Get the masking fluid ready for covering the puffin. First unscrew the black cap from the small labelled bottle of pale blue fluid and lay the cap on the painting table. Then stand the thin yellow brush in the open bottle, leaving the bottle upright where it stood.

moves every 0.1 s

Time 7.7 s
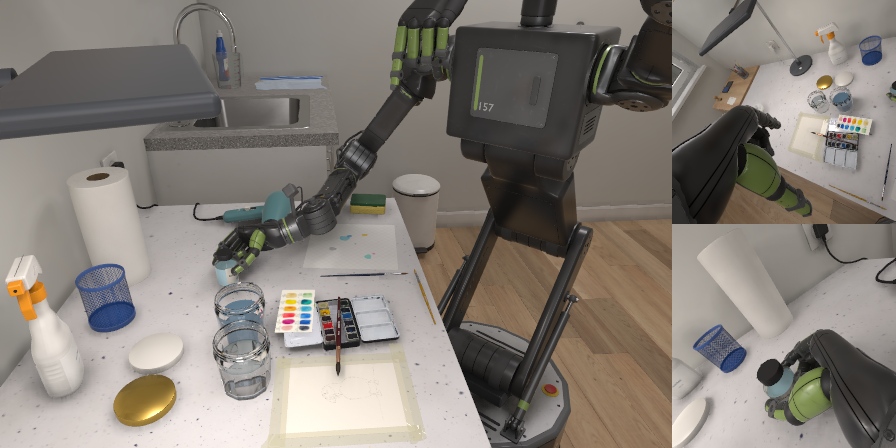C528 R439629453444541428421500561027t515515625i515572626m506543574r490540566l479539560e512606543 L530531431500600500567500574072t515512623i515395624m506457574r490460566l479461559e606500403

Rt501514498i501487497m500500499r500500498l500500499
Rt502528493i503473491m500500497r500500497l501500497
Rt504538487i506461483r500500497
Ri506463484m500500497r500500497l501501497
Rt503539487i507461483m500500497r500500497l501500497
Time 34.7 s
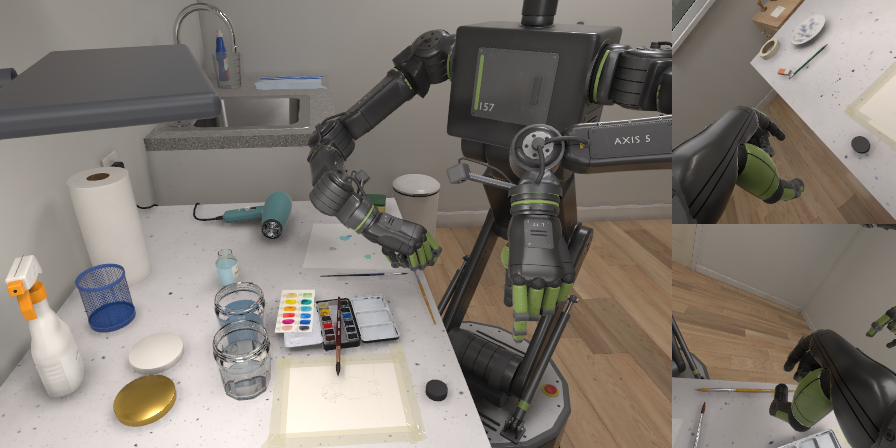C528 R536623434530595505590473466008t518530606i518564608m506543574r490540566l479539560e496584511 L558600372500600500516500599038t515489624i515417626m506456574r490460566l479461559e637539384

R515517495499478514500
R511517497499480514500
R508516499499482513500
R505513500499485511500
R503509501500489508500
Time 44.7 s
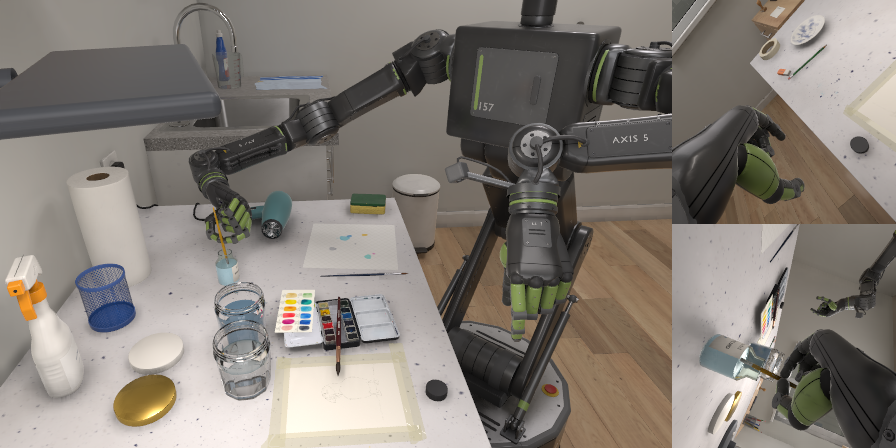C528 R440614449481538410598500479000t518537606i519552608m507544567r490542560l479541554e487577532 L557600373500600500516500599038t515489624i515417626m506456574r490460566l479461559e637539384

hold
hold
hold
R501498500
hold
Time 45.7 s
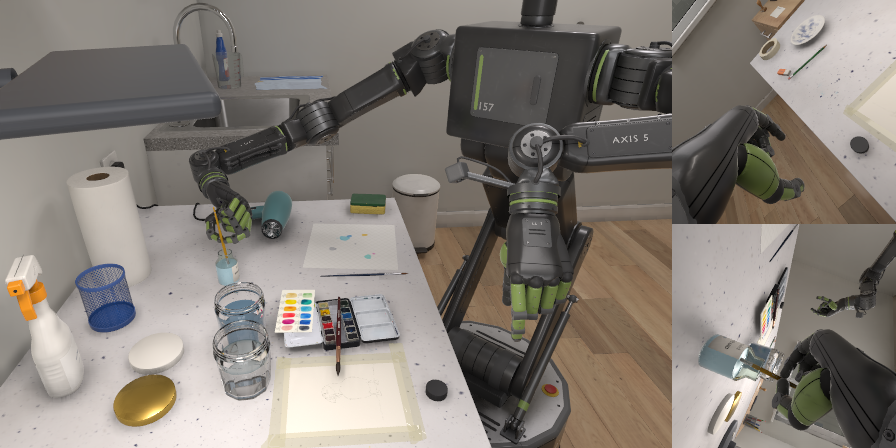C528 R440614449481538410598500479000t518537606i519552608m507544567r490542560l479541554e487577532 L558599373500600500516500599038t515489624i515417626m506456574r490460566l479461559e637539384

R502498502t500501500i500499500
R501497503t500498500i500502500
R501497503t500495501i500504500
R502497503t500491500i499512499m500500501r500500501l500500501
R502497504t498482501i497522500m500500502r500500502
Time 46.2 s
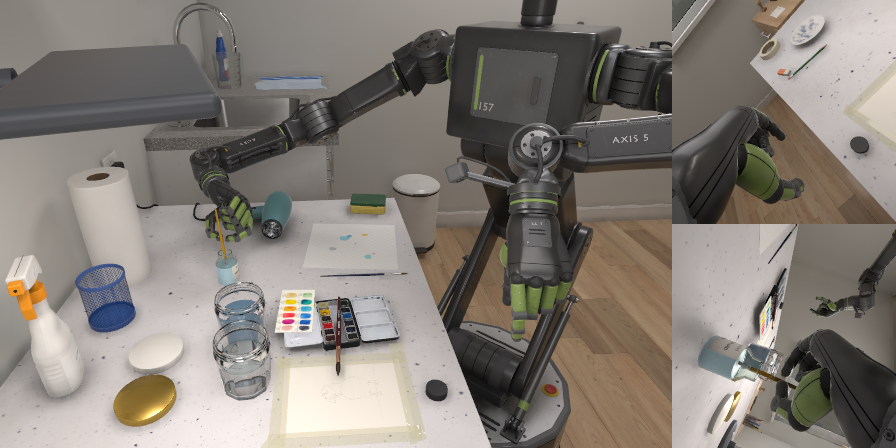C528 R440613450481538410598500479004t518532607i519558608m507544568r490542560l479541554e487577534 L558600373500600500516500599038t515489624i515417626m506456574r490460566l479461559e637539384

R503494509t497480508i496525507m500499505l500500502
R504491514t496486506m500499505r500500502
R504488515t498491504r500500502l500500502
R504485514m500500502r500500502
R504481515r500500502l500500502
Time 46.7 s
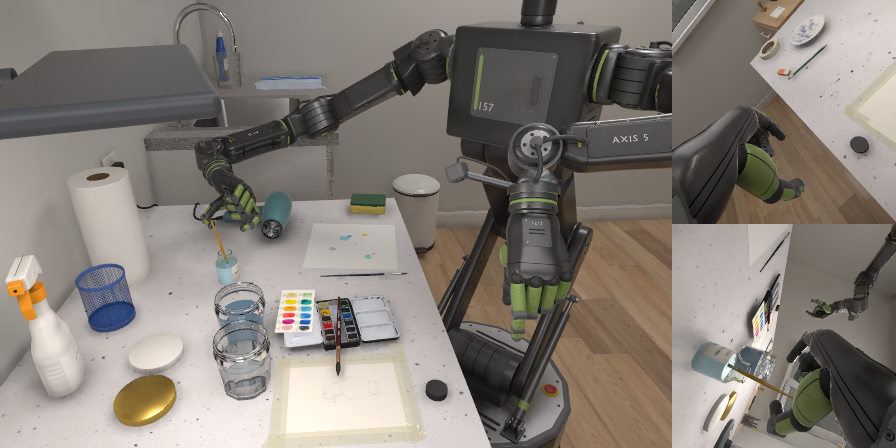C528 R441609456480538410598500479037t515511613i515582615m507543573r490542563l478541557e487578543 L557599373500600500516500599038t515489624i515417626m506456574r490460566l479461559e637539384

R504476516
R504469518r500499501l500499501
R504463519r500499501
R505461519
R505462518r500499501l501499501
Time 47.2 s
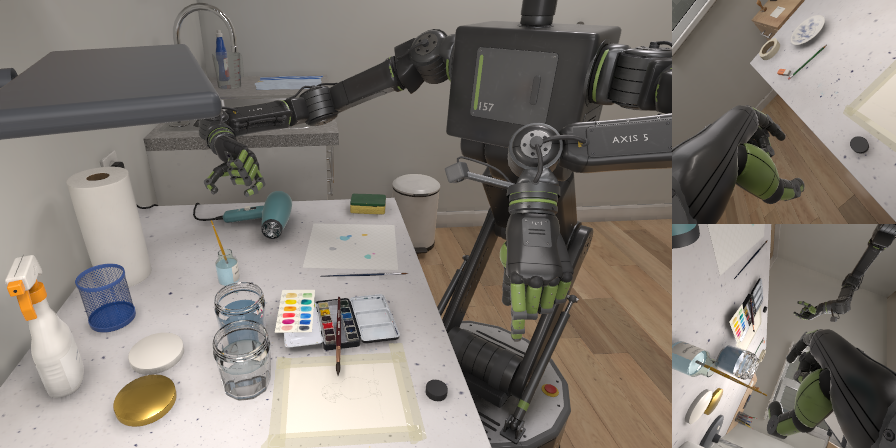C528 R443592466480538410598500479037t515511613i515582615m507543574r490541565l478540559e487572557 L557599373500600500516500599038t515489624i515417626m506456574r490460566l479461559e637539384

R504469515
R503477512
R502487507
hold
hold
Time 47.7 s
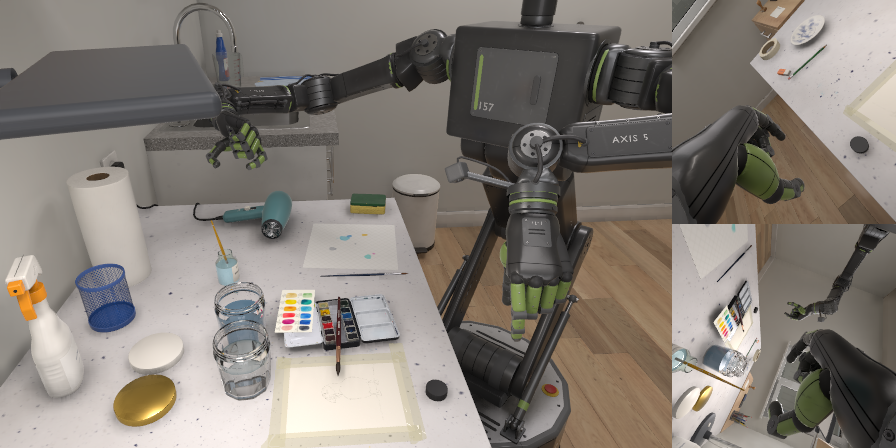C528 R444582471480538410598500479037t515511613i515582615m507543574r490540566l479539560e487567563 L557599373500600500516500599038t515489624i515417626m506456574r490460566l479461559e637539384

hold
hold
hold
hold
hold
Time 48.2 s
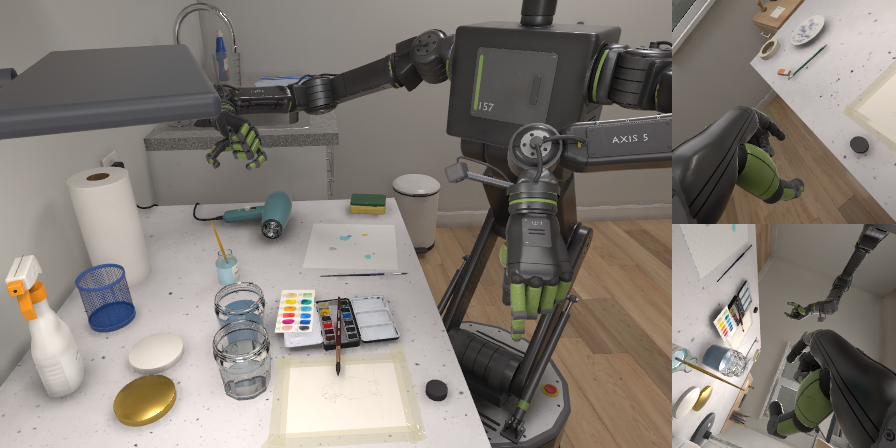C528 R444582471481538410598500479037t515511613i515582615m507543574r490540566l479539560e487567563 L557599373500600500516500599038t515489624i515417626m506456574r490460566l479461559e637539384

hold
hold
hold
hold
hold
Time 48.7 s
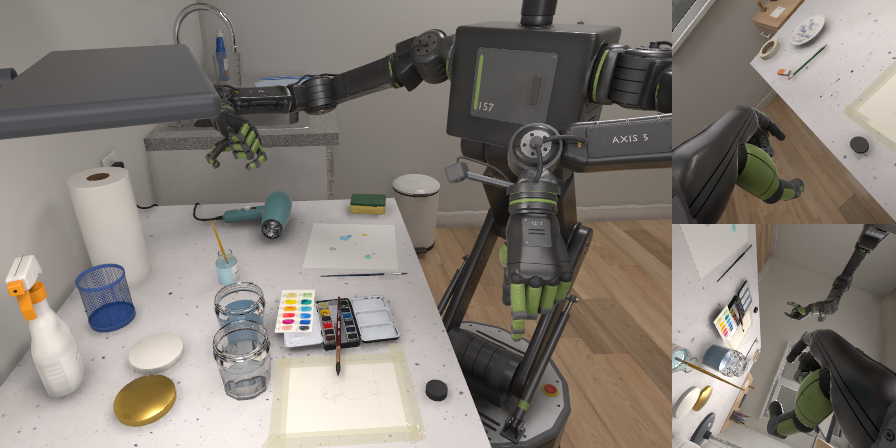C528 R444582471481538410598500479037t515511613i515582615m507543574r490540566l479539560e487567563 L557599373500600500516500599038t515489624i515417626m506456574r490460566l479461559e637539384

hold
hold
hold
hold
hold
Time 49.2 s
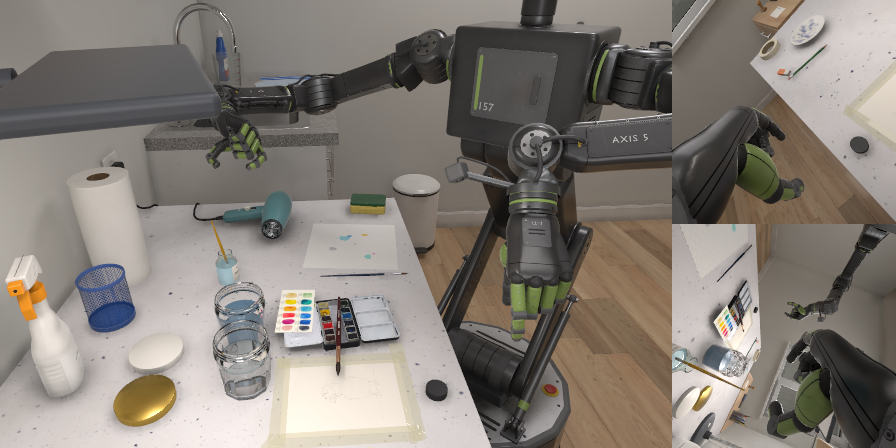C528 R444582471481538410598500479037t515511613i515582615m507543574r490540566l479539560e487567563 L557599373500600500516500599038t515489624i515417626m506456574r490460566l479461559e637539384

done
